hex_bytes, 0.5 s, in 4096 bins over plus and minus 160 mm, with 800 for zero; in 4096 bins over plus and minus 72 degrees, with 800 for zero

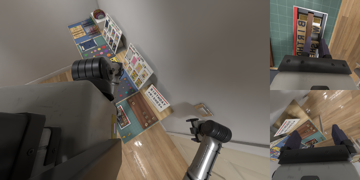R 355 607 -18, 0 100 0, 9 0 -100, 94. L -156 900 69, 22 91 -36, -85 0 -52, 25. Base. Head 85 68. Camera 1776, 0 93 38, 100 0 0

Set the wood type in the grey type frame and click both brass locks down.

80080080080080080000077D7F88997FA80080DA11800800800800800
